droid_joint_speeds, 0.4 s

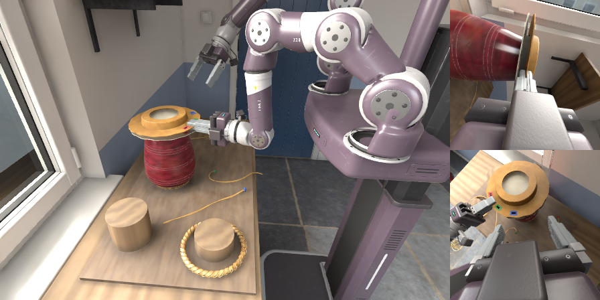R joints 20 3 45 87 61 45 -112, 506 -200 358, 44 50 -74, 74 -67 -1, 94. L joints -33 51 29 109 16 -96 93, 507 -28 264, 95 -30 -4, 4 -1 100, 2. Torso joints 809. Base. Camera 358 675 616, 5 -85 -53, -100 -8 2

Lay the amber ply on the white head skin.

[0.00, 0.00, 0.00, 0.00, 0.00, 0.00, 0.00, 0.00, 0.00, -0.01, 0.00, 0.01, 0.00, 0.01, 0.02, 0.83, 0.000, 0.000, 0.000, 0.000]
